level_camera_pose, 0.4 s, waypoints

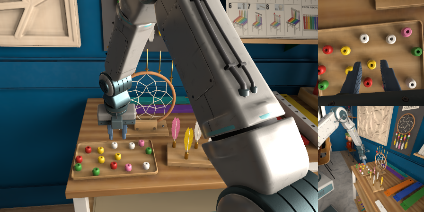R -112 493 698, -4 97 25, 99 0 14, 30. Base. Camera 590, 2 48 88, 100 -5 0
R472623425496597525599500514030 B500500500

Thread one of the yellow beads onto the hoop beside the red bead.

R472641422496597524599500514030
